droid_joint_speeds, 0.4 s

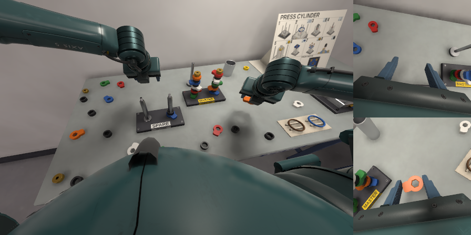R joints 89 83 -94 139 51 -91 -83, 383 -379 92, 43 -38 -82, -65 -76 0, 50. L joints 116 17 -116 103 -106 61 87, 530 16 135, 57 -7 -82, -11 -99 1, 67. Torso joints 357. Base. Head -11 53. Camera 102 -15 426, 58 -12 -80, -20 -98 0

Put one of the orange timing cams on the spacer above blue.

[0.27, -0.89, 0.04, 0.07, 0.35, -0.39, 0.39, 0.64, -0.24, 0.09, -0.15, -0.72, 0.06, -0.19, -0.41, 0.39, -0.003, 0.000, 0.000, 0.000, 0.00, 0.00]
